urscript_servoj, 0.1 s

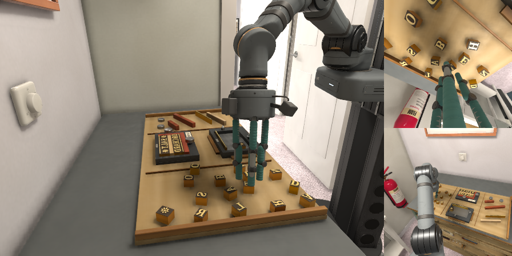R joints -53 9 56 73 4 49 21, 490 524 863, 1 27 -96, -2 -96 -27, 40. Torso joints 754. Base. Camera 568 1026 1182, 10 -92 -37, -99 -10 -3
servoj([-0.9270, 0.1643, 0.9722, 1.2674, 0.0679, 0.8466, 0.3644])
rq_move(175)
set_torso([0.754])
set_base([0.000, 0.000, 0.0000])

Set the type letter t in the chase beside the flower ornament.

servoj([-0.9223, 0.1624, 0.9747, 1.2652, 0.0791, 0.8459, 0.3503])
